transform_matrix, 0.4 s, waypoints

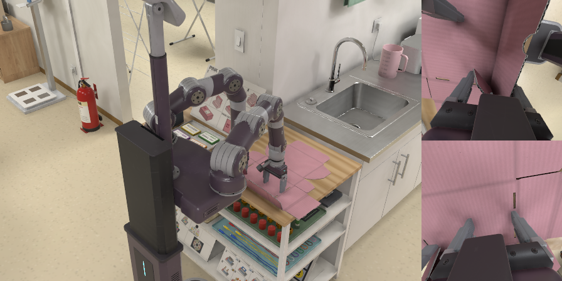R 478 -66 15, 0 0 -100, 0 -100 0, 85. L 399 87 30, 0 0 -100, -100 3 0, 75. Base. Camera -845 -1093 1393, 56 61 -57, 73 -68 -1
right matrix: 1.000 0.001 -0.002 0.478 0.001 -1.000 0.000 -0.066 -0.002 0.000 -1.000 0.015; gripper: 0.085
left matrix: -0.027 -1.000 0.003 0.399 -1.000 0.027 -0.002 0.087 0.001 -0.003 -1.000 0.030; gripper: 0.075
base: 0.000 0.000 0.000

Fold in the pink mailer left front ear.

right matrix: 1.000 0.001 -0.004 0.478 0.001 -1.000 -0.002 -0.067 -0.004 0.002 -1.000 0.011
left matrix: -0.019 -1.000 0.002 0.403 -1.000 0.019 -0.001 0.130 0.001 -0.002 -1.000 0.030; gripper: 0.088
